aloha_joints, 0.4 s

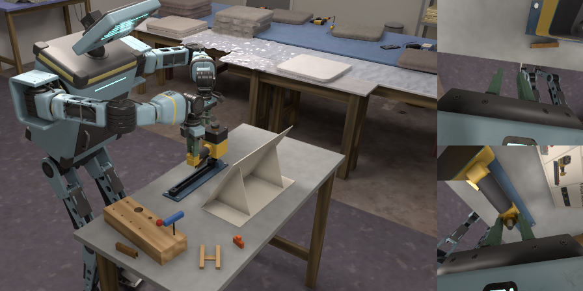R joints 112 -4 -97 76 -87 83 -165, 463 93 148, 1 -1 -100, 91 -43 1, 32. L joints 95 76 -79 130 83 -89 45, 361 339 146, 1 0 -100, -16 -99 0, 29. Torso joints 452. Base. Camera 1351 -1208 1042, -45 75 -48, 86 52 2
[1.656, 1.329, -1.384, 2.273, 1.457, -1.545, 0.777, 0.27, 1.961, -0.065, -1.701, 1.334, -1.525, 1.455, -2.878, 0.30, 0.452, 0.000, 0.000, 0.000]

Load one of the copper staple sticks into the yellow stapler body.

[1.656, 1.329, -1.384, 2.273, 1.457, -1.545, 0.777, 0.27, 1.962, -0.066, -1.703, 1.332, -1.522, 1.455, -2.685, 0.00, 0.452, 0.000, 0.000, 0.000]
